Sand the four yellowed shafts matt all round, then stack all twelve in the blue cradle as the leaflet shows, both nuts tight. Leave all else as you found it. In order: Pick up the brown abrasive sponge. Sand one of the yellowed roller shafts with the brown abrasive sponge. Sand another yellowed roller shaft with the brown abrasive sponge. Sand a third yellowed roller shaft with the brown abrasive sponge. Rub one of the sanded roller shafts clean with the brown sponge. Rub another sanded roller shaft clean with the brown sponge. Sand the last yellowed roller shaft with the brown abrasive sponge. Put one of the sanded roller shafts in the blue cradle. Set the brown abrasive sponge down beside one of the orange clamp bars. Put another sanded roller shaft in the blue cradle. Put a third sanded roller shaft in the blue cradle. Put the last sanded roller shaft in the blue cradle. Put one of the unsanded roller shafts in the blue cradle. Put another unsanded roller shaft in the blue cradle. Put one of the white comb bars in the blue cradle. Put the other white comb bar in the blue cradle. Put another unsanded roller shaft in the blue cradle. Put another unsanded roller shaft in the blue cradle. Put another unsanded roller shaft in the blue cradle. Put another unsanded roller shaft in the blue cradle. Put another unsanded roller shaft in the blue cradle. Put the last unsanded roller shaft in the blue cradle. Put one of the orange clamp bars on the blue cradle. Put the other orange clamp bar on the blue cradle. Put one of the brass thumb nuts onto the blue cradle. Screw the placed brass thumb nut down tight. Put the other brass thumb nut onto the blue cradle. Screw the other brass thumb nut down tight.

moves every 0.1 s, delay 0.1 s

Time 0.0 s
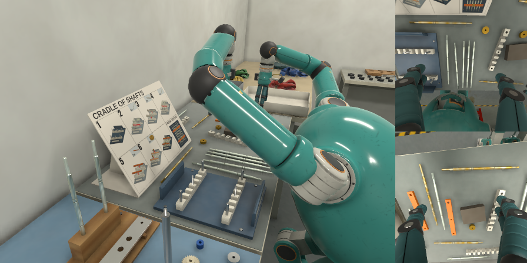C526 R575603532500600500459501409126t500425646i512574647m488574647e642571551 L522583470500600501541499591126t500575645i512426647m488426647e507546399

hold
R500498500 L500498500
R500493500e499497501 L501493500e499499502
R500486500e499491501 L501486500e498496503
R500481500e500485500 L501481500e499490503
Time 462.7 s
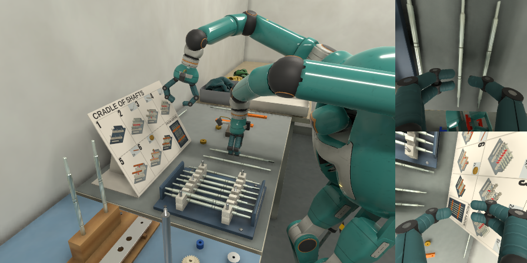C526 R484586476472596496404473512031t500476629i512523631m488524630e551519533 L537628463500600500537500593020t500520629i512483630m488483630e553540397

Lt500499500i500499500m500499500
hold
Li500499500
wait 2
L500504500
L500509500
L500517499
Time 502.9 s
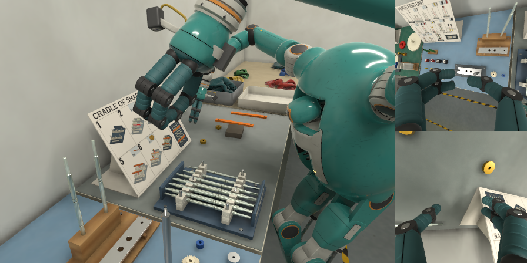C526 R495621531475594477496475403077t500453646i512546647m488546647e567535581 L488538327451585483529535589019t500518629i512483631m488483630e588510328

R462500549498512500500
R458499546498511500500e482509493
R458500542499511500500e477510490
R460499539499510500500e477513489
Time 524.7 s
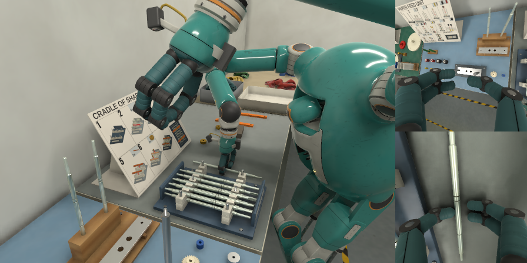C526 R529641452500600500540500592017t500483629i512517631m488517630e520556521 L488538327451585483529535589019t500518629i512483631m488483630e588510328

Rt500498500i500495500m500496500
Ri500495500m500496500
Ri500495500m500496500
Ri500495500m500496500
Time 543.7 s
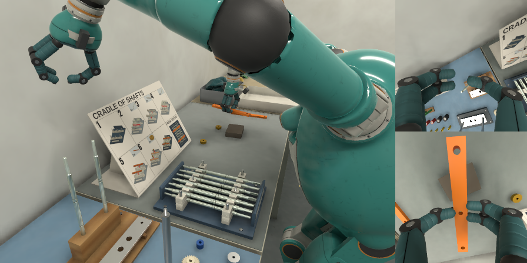C526 R539613531500600500438500422016t500482629i512516630m488516630e606536557 L430539380449585510570535562019t500518629i512483631m488483630e516510329

R480485445499517500500
R479491444500518500500e454498485
R478496443500519500500e451498480
R478498442500519500500e450501476
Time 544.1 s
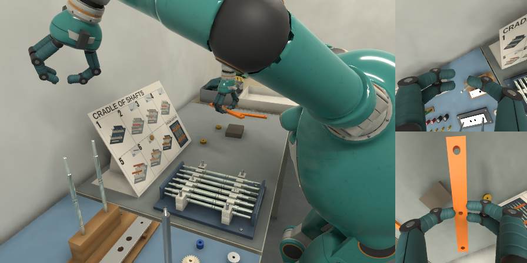C526 R530606504500600501418500443016t500482629i512516630m488516630e584535550 L430539380449585510570535562019t500518629i512483631m488483630e516510329

R478499442499519500500e452501472
R479501442499519500500
R479499443500518501500
R480501443500518501500
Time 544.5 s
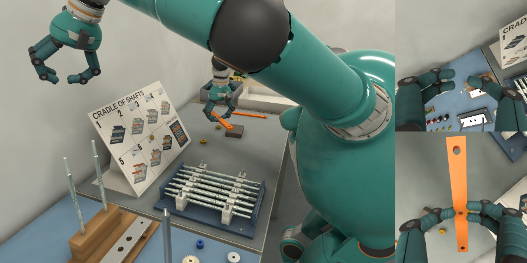C526 R521606479501600500405501468016t500482629i512516630m488516630e563536536 L430538380449585510570535562019t500518629i512483631m488483630e516510329

R479502442499519501500e462501457
R479504443499519501500e465501453
R479507444500518501500e468505451
R479511445500518501500e472509449
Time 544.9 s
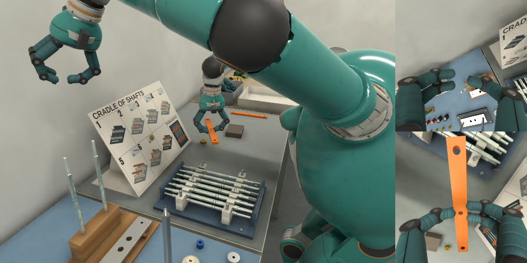C526 R512607454500600500400500496016t500482629i512516630m488516630e547537515 L430538380449585510570535562019t500518629i512483631m488483630e516510329

R480516445499518501500e476512448
R480518446499517501500e481513447
R481520449499516501500e485515446
R482517453500515501500
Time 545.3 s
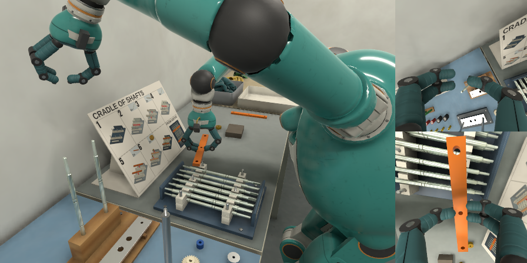C526 R504615430501600500402501522016t500482629i512516630m488516630e538543492 L430539380449585510570535562019t500518629i512483631m488483630e516510329

R487513465500511501500
R492509478499507501500
R495504491499504501500
hold
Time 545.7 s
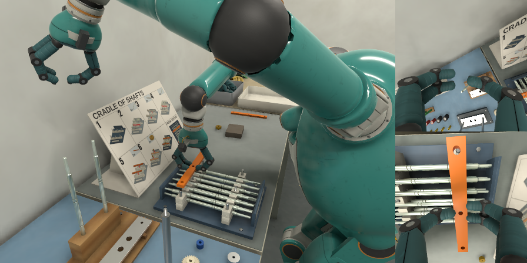C526 R499620416501600500407501536016t500482629i512516630m488516630e537547479 L430539380449585510570535562019t500518629i512483631m488483630e516510329

R500500501500500501500
hold
hold
R500500500499500498500
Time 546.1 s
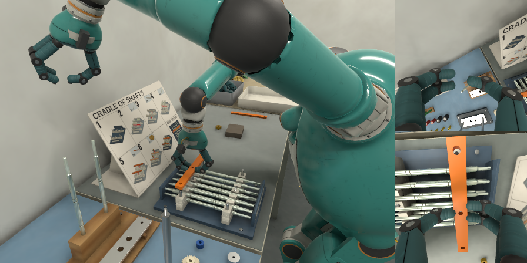C526 R499620416500600500407500537016t500482629i512516630m488516630e537547479 L430538380449585510570535562019t500518629i512483631m488483630e516510329

R501501500499499496500
R501503500499499496500
R501503499499500496500
R501501499499500497500
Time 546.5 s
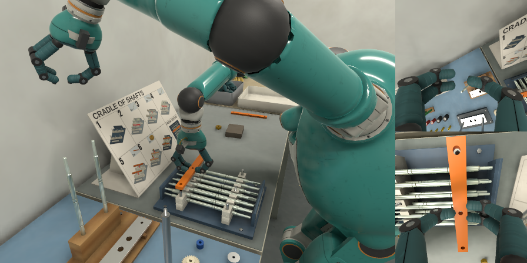C526 R499621416505600499407505536016t500482629i512516630m488516630e537549479 L430539380449585510570535562019t500518629i512483631m488483630e516510329

hold
hold
hold
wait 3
R499504500501501502500
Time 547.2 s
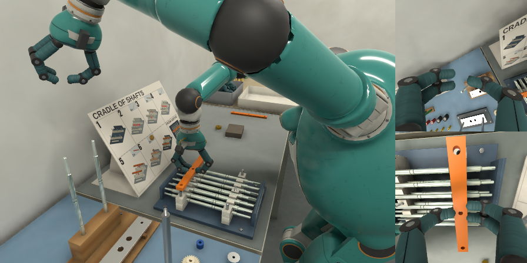C526 R500621416507600498407507536016t500482629i512516630m488516630e537550478 L430538380449585510570535562019t500518629i512483631m488483630e516510329

R499508500501501504500
R499509499
R500508500500500501500
R500506500
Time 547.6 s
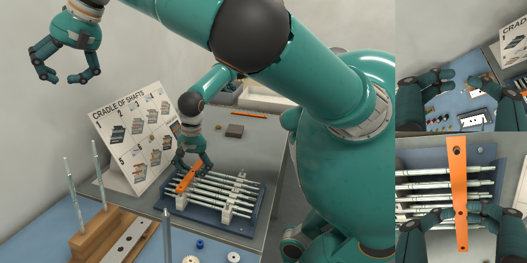C526 R499624416503600499407504537016t500482629i512516630m488516630e537551478 L430538380449585510570535562019t500518629i512483631m488483630e516510329

R500504500
hold
R500501500
hold
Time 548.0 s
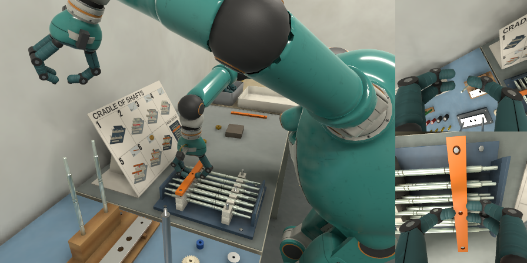C526 R499625416503600499407503537016t500482629i512516630m488516630e537552478 L430538380449585510570535562019t500518629i512483631m488483630e516510329

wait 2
R500504500
R500507500
R500507500
R500504500
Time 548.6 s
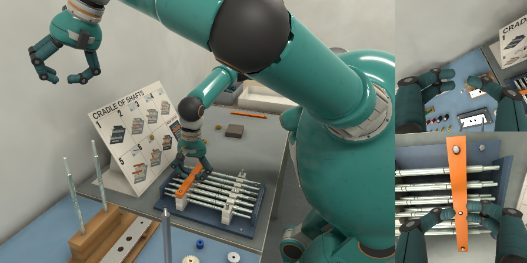C526 R499627416503600499407503537016t500482629i512516630m488516630e537553478 L430539380449585510570535562019t500518629i512483631m488483630e516510329

R500502500
hold
hold
R500501500t500509496i500491496m500491496
Rt500500501i500499500m500499500
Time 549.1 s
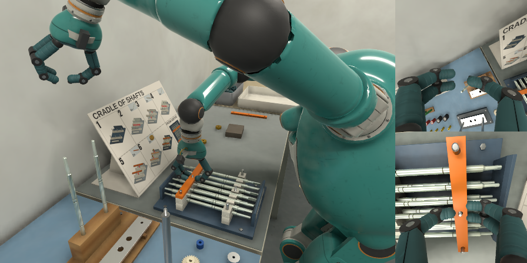C526 R499628416503600499407503537016t500482629i512516630m488516630e537553478 L430538380449585510570535562019t500518629i512483631m488483630e516510329

Rt500498500i500501500m500501500
Rt500497499i500503500m500503500
Rt500497499i500504500m500504500
Rt500495500i500506500m500506500
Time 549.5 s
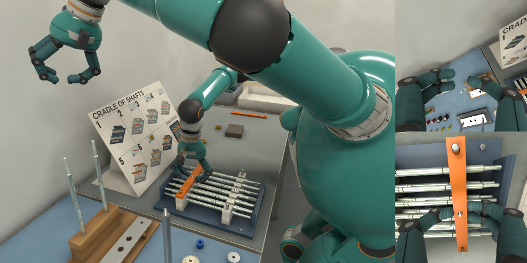C526 R499628416503600499407503537021t500479629i512517630m488517630e537554478 L430539380449585510570535562019t500518629i512483631m488483630e516510329

hold
Rt500498500i500504500
hold
Rt500500501
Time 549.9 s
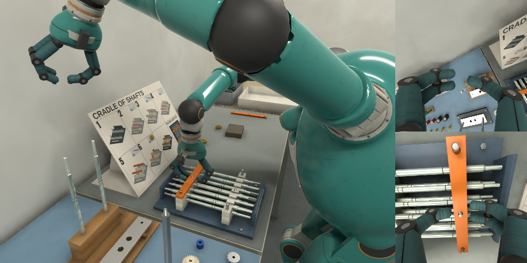C526 R499628416503600499407503537030t500475629i512523630m488522630e537554478 L430538380449585510570535562019t500518629i512483631m488483630e516510329

Rt500500501
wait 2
R500494500m500501501
R500486501e500488501
R501476503500499500500m500501500
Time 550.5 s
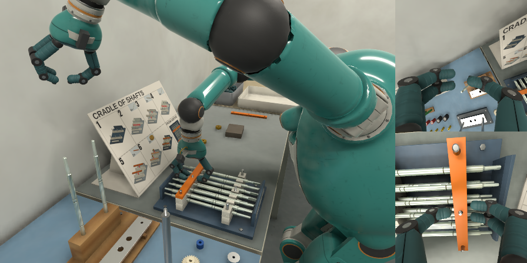C526 R499626416503600499407503537031t500475630i512523630m488523631e537551478 L430538380449585510570535562019t500518629i512483631m488483630e516510329

R504472509500498500500t500499500i500501501m500501500
R513483528500493500500
R521496548500487500500i500501500
R526503557500484500500e512494562
